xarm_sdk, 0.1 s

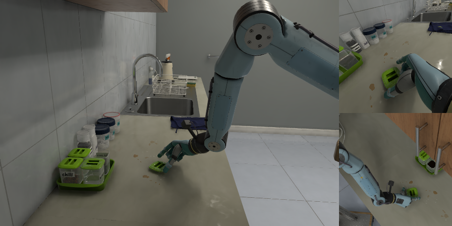R 758 247 27, 33 62 -71, 88 -48 0, 67, tips 15 -9 124, 15 102 125, 6 44 74, -10 40 66, -22 39 59. Camera 119 787 489, 71 -63 -30, -66 -75 2
arm.set_servo_cartesian([758.0, 246.9, 27.0, -179.8, -44.8, 61.3])
arm.set_gripper_position(592)
arm.move_thumb(14.7, -8.6, 124.0)
arm.move_index(15.2, 102.4, 124.5)
arm.move_middle(5.9, 44.0, 74.5)
arm.move_ring(-9.9, 40.1, 66.0)
arm.move_little(-21.5, 39.2, 59.2)

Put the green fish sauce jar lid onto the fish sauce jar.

arm.set_servo_cartesian([760.8, 251.3, 22.9, -179.8, -44.8, 61.2])
arm.set_gripper_position(591)
arm.move_thumb(14.8, -9.1, 123.7)
arm.move_index(15.3, 102.6, 124.5)
arm.move_middle(5.9, 43.9, 74.5)
arm.move_ring(-9.9, 40.1, 66.2)
arm.move_little(-21.3, 39.2, 59.3)
